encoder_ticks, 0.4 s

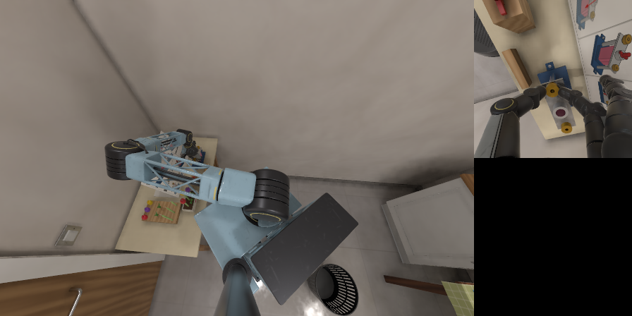R joints -44 86 -49 97 -90 -49 100, 690 77 112, -1 0 -100, 87 49 -1, 21, tips 0 -25 176, 30 94 176, 0 20 178, -30 95 176. Torso joints 845. Base. Camera -5 164 1180, 41 -29 -86, -58 -82 0
1550,3022,1493,3150,1019,1494,3182,21,0,-25,176,30,94,176,0,20,178,-30,95,176,845,0,0,2048

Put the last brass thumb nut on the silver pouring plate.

1551,3028,1493,3147,1025,1490,3522,6,0,-17,174,30,95,176,0,10,175,-30,95,176,849,0,0,2048
